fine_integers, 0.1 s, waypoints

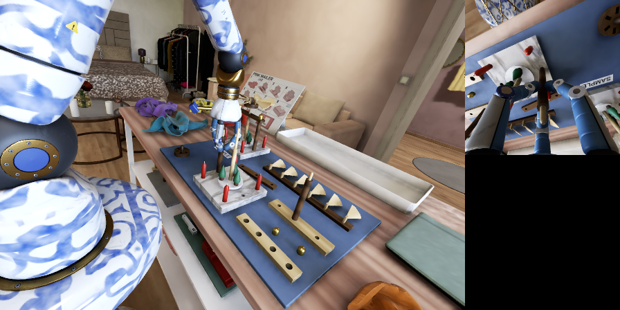R 457 155 127, 1 0 -100, 76 65 1, 9, tips 0 -12 145, 11 6 146, -11 6 146. Base. Camera 129 -324 408, 54 70 -47, 82 -55 14
45689,15451,12701,13122,28454,79,885,0,-1226,14529,1078,641,14562,-1086,613,14568,0,0,0

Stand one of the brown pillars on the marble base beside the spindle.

45689,15451,11901,13052,28599,-36,0,0,407,13599,-1155,-674,12930,1076,-650,13002,17,-30,0
